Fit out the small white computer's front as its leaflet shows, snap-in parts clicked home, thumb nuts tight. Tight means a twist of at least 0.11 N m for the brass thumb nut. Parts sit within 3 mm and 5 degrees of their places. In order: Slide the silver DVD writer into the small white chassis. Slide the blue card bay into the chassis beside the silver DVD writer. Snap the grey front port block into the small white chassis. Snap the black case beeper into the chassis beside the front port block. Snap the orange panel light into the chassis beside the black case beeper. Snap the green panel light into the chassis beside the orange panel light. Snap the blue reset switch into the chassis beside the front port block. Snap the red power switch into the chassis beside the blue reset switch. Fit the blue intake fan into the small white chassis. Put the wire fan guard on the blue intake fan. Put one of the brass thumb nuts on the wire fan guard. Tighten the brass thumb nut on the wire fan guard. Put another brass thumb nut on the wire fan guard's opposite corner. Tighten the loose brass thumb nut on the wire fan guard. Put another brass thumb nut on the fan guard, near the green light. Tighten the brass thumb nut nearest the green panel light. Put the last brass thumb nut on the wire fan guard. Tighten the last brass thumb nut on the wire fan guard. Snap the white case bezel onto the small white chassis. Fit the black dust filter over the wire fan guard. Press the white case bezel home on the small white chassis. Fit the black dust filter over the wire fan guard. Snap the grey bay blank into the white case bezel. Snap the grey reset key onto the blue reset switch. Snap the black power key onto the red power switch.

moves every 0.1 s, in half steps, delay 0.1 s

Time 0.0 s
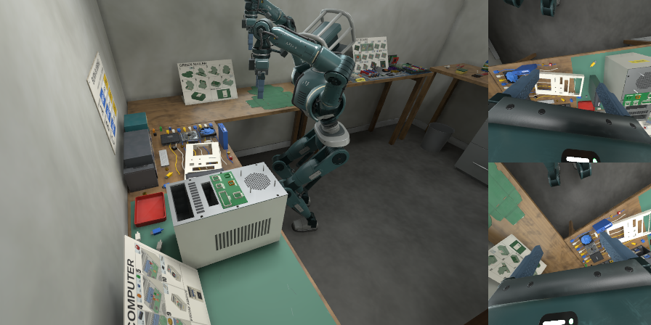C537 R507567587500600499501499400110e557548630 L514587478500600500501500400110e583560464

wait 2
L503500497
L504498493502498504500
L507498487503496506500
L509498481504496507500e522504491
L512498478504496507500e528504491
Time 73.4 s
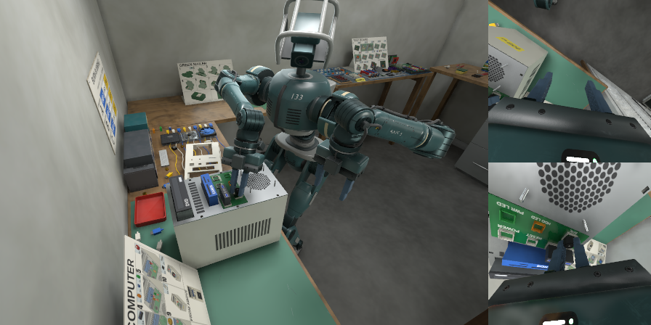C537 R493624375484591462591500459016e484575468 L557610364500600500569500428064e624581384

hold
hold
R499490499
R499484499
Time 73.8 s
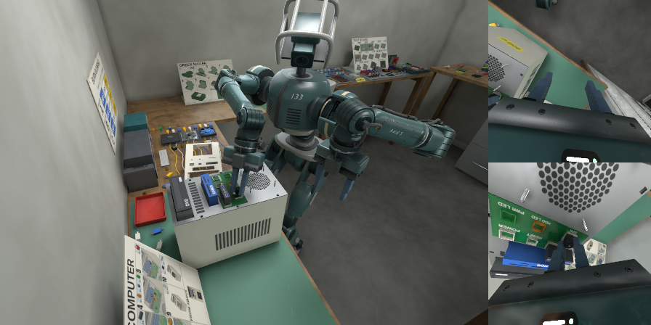C537 R494623375484591462591500460016e484575468 L557610364500600500569500428064e625581384

R500496500
R501516501
R500528500
R500530500
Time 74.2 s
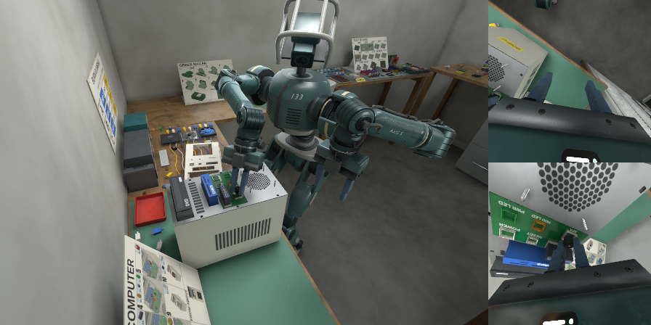C537 R494624375484591462591500460016e484575468 L557610364500600500569500428064e625581384

R500528500
R500540500
R500550500
R500560500
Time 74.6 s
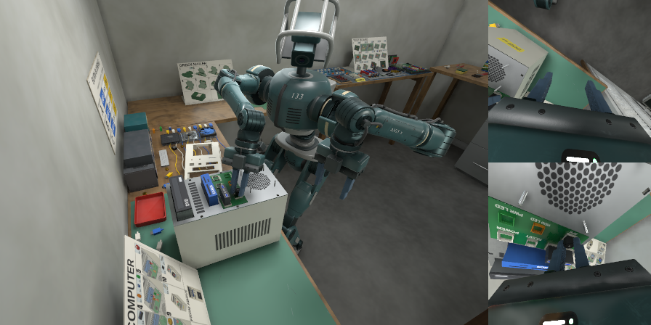C537 R494624375483590460591500459016e484575468 L557610364500600500569500428064e625581384

R500562500
R500558500
R500534500
R500508500
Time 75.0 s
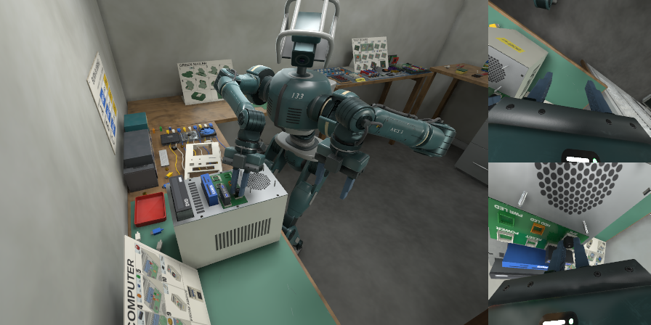C537 R494624375482589459591499459016e483575469 L557610365500600500569500428064e625581384

R500498500
R500494500
R500492500
hold
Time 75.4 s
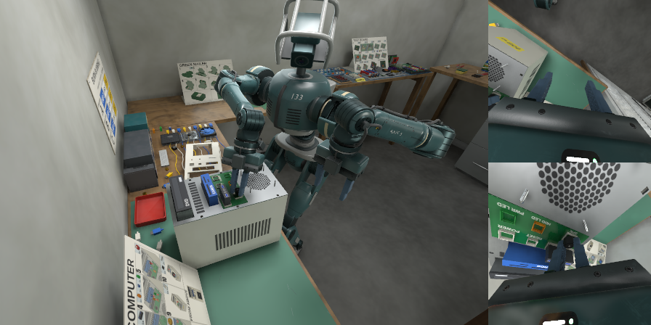C537 R493624375484591462591500459016e484575468 L557610364500600500569500428064e624581384

hold
hold
R500468500
R504442507
R515450536
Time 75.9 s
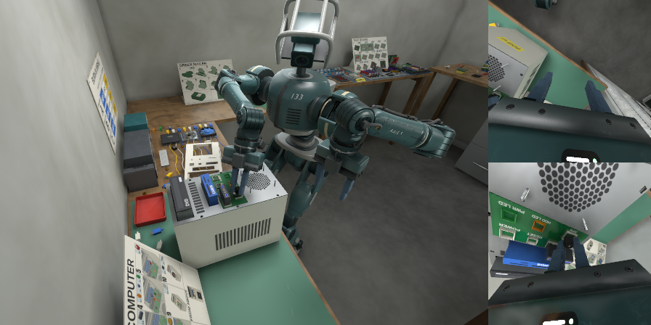C537 R493621375484591462591500460016e485574468 L557610364500600500569500428064e625581384

R525486561e462452541
R520522557
R513544536
R508546515
